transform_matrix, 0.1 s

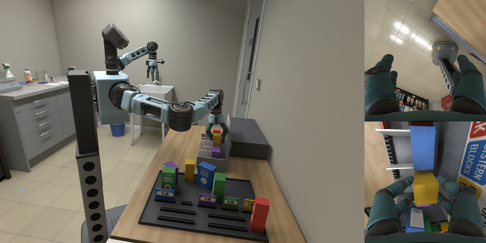R 527 -314 999, 11 -8 -99, 82 -56 13, 37, tips 19 -27 131, 19 26 131, -19 26 131, -19 -27 131. L 381 360 1221, 0 0 -100, 0 -100 0, 112, tips 19 66 131, 19 -66 131, -19 -66 131, -19 66 131. Base. Camera -73 -1109 1431, 41 85 -34, 90 -42 4
right matrix: 0.567 0.816 0.109 0.527 0.823 -0.562 -0.077 -0.314 -0.002 0.134 -0.991 0.999; gripper: 0.037; thumb: 0.019 -0.027 0.131; index: 0.019 0.026 0.131; middle: -0.019 0.026 0.131; ring: -0.019 -0.027 0.131
left matrix: 1.000 0.000 -0.002 0.381 0.000 -1.000 0.000 0.360 -0.002 0.000 -1.000 1.221; gripper: 0.112; thumb: 0.019 0.066 0.131; index: 0.019 -0.066 0.131; middle: -0.019 -0.066 0.131; ring: -0.019 0.066 0.131
base: 0.000 0.000 0.000

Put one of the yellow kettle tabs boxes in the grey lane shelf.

right matrix: 0.567 0.816 0.110 0.527 0.823 -0.562 -0.077 -0.314 -0.001 0.134 -0.991 0.971; gripper: 0.023; thumb: 0.019 -0.020 0.129; index: 0.019 0.014 0.128; middle: -0.019 0.014 0.128; ring: -0.019 -0.015 0.128
left matrix: 1.000 0.001 -0.001 0.381 0.001 -1.000 0.000 0.360 -0.001 0.000 -1.000 1.220
